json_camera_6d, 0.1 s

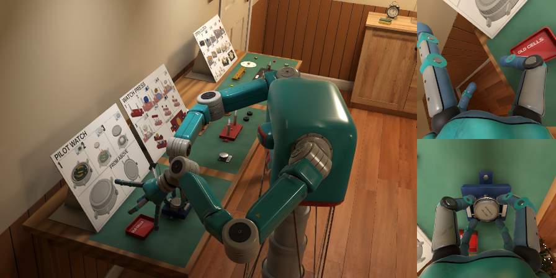R -109 215 1747, -5 86 50, 42 47 -78, 55, tips 0 -34 123, 34 0 123, 0 34 123, -34 0 123. L -230 210 1538, -74 56 36, 23 -29 93, 59, tips 0 36 117, 95 0 110, 0 -36 117, -95 0 110. Base. Camera 1108, 5 -87 -50
{"right": {"position": [-0.109, 0.215, 1.747], "rotation": [0.908, -0.173, 0.382, 0.417, 0.474, -0.776], "gripper": 0.055, "thumb": [0.000, -0.034, 0.123], "index": [0.034, 0.000, 0.123], "middle": [0.000, 0.034, 0.123], "ring": [-0.034, 0.000, 0.123]}, "left": {"position": [-0.230, 0.210, 1.538], "rotation": [-0.627, -0.774, -0.088, 0.231, -0.293, 0.928], "gripper": 0.059, "thumb": [0.000, 0.036, 0.117], "index": [0.095, 0.000, 0.110], "middle": [0.000, -0.036, 0.117], "ring": [-0.095, 0.000, 0.110]}, "base": [0.000, 0.000, 0.000]}

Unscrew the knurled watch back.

{"right": {"position": [-0.109, 0.216, 1.746], "rotation": [0.999, 0.047, 0.011, -0.014, 0.499, -0.866], "gripper": 0.054, "thumb": [0.000, -0.034, 0.123], "index": [0.034, 0.000, 0.123], "middle": [0.000, 0.034, 0.124], "ring": [-0.034, 0.000, 0.123]}, "left": {"position": [-0.229, 0.211, 1.538], "rotation": [-0.627, -0.774, -0.088, 0.231, -0.293, 0.928], "gripper": 0.060, "thumb": [0.000, 0.037, 0.117], "index": [0.097, 0.000, 0.108], "middle": [0.000, -0.037, 0.117], "ring": [-0.097, 0.000, 0.109]}, "base": [0.000, 0.000, 0.000]}
